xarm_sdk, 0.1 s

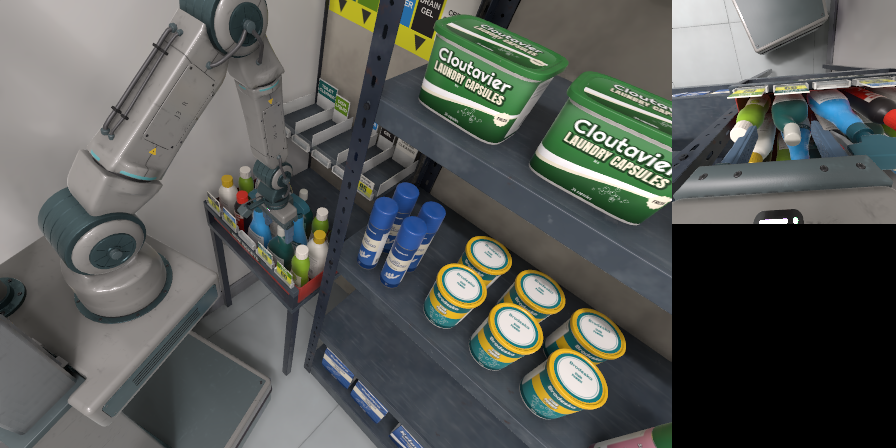R 425 -109 233, 8 -4 -100, 29 96 -1, 76. Base. Camera -118 -442 1000, 63 20 -75, 45 -88 14
arm.set_servo_cartesian([425.3, -108.6, 233.4, -179.3, 5.1, 162.9])
arm.set_gripper_position(587)
base.move(0.0, 0.0, 0.0)

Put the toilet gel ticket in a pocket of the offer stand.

arm.set_servo_cartesian([402.5, -88.9, 201.6, -179.9, 5.2, 162.3])
